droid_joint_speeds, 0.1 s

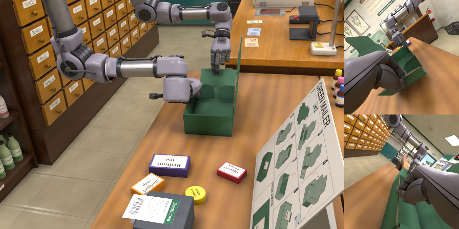R joints -2 -5 95 57 -92 -87, 361 -44 924, 0 42 -91, 0 91 42, 0, tips 15 50 121, 21 55 126, 5 49 123, -12 43 56, -28 41 51. L joints 9 19 83 76 -91 -89, 418 228 926, 1 -34 -94, -3 94 -34, 0, tips 15 -40 124, 21 -53 125, 5 -53 125, -11 -40 64, -27 -38 58. Torso joints 641. Base. Camera 622 -1111 1504, -25 83 -49, 97 25 -6

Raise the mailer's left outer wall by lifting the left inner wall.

[0.00, 0.01, 0.00, 0.01, 0.00, 0.00, 1.00, 0.000, 0.000, 0.000, 0.000, 0.000, 0.000, 0.000, 0.000, 0.000, 0.000, 0.000, 0.000, 0.000, 0.000, 0.000, -0.08, -0.12, 0.38, -0.23, -0.05, 0.29, 1.00, 0.000, 0.000, 0.000, 0.000, 0.000, 0.000, 0.000, 0.000, 0.000, 0.000, 0.000, -0.013, 0.000, 0.000, 0.000, 0.000, 0.000, 0.000, 0.00]
